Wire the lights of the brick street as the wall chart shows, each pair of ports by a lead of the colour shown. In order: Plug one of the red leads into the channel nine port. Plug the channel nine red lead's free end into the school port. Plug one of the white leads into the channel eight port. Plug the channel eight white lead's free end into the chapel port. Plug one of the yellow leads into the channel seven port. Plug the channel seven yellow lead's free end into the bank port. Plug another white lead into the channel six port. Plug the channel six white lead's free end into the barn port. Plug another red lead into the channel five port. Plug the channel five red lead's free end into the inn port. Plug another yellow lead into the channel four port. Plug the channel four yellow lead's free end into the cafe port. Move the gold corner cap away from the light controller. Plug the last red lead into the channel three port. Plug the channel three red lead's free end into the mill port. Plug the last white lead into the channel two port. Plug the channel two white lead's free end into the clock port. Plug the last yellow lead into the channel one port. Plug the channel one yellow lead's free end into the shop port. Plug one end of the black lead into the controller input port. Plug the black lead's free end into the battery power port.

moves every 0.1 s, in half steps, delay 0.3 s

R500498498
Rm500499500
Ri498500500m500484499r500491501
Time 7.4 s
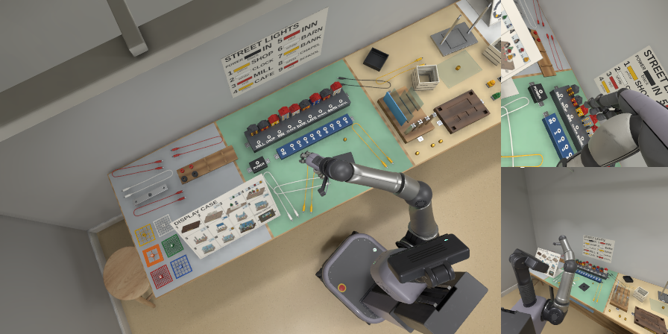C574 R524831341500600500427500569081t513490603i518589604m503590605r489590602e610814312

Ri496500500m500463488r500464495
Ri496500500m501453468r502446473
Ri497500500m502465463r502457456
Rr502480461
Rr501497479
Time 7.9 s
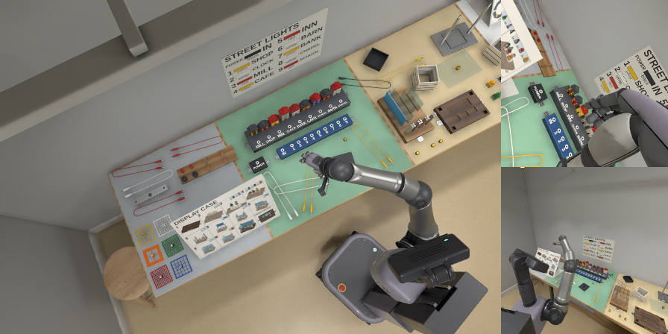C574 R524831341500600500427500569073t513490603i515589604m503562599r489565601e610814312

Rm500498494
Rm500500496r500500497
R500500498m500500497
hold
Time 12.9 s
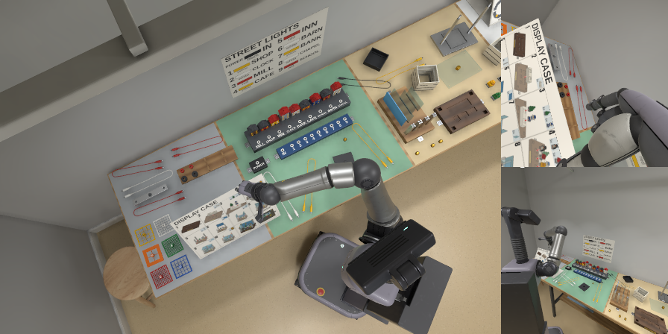C574 R459831314500600500411500545061t513489603i513589604m505536563r492533556e551768318

B550533564
B546530557
B540526550
B533521542
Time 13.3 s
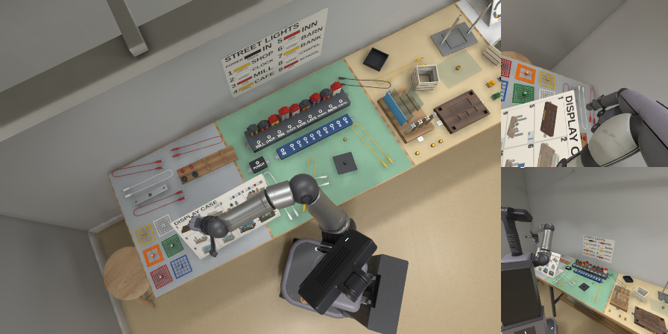C574 R417831282500600500403500525061t513489603i513589604m505536563r492533556e507768306

B526516532
B518511522
B509505511
B505501503
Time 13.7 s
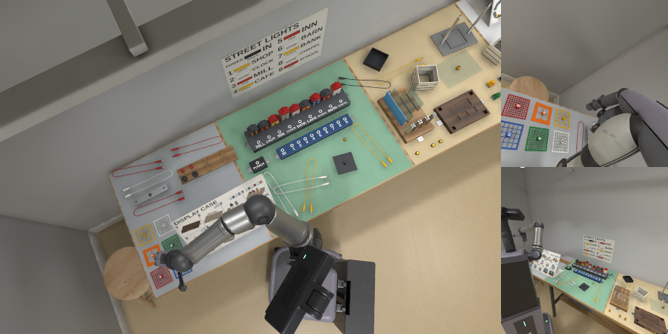C574 R392831254500600500400500510061t513489603i513589604m505536563r492533556e478767292

B509501499
B519502499
B530502499
B540503499
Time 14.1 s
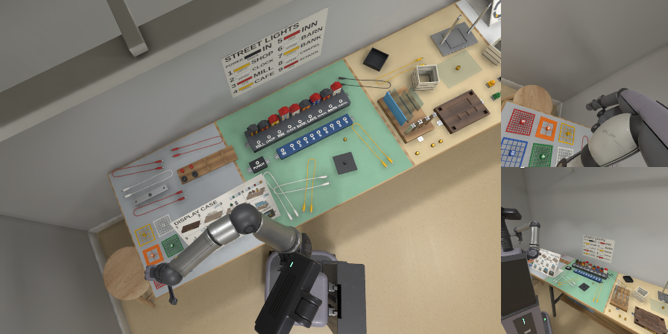C574 R386831246500600500400500505061t513489603i513589604m505536563r492533556e469767287

B547504499
B554505499
B559505499
B564506499
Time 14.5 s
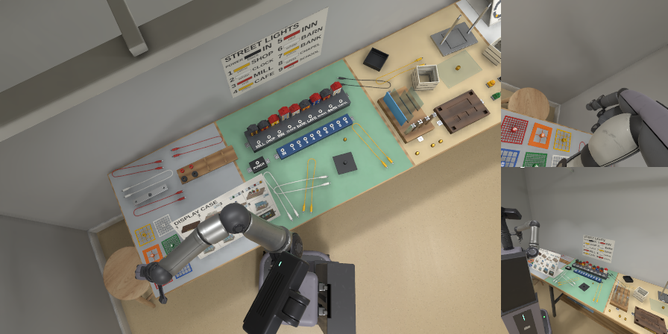C574 R377830246500600500400500506061t513489603i513589604m505536563r492533556e457768287

B566506499
B568506498
B568505498
B566505499
